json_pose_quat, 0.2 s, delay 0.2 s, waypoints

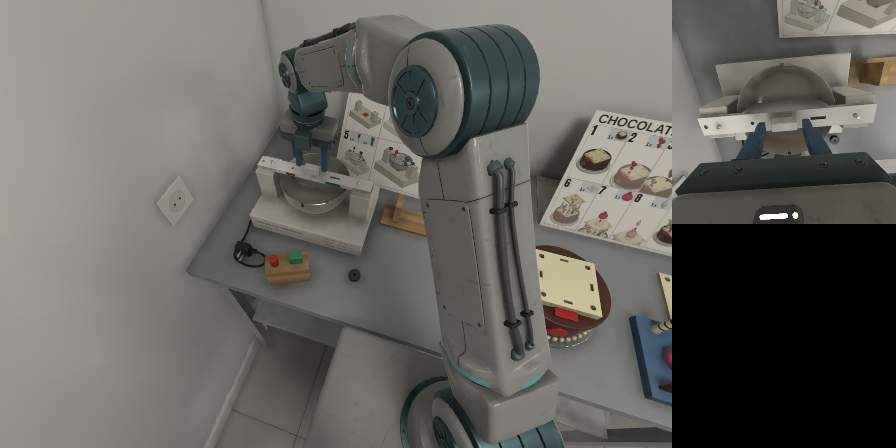R 473 398 195, 0 0 -100, 2 -100 0, 51. Base. Camera -9 173 719, 53 18 -83, 33 -95 0
{"arm": {"position": [0.473, 0.398, 0.195], "rotation": [0.000, 1.000, 0.011, -0.001], "gripper": 0.051}, "base": [0.000, 0.000, 0.000]}

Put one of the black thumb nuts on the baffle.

{"arm": {"position": [0.482, 0.358, 0.217], "rotation": [-0.001, 1.000, 0.011, 0.001]}, "base": [0.000, 0.000, 0.001]}
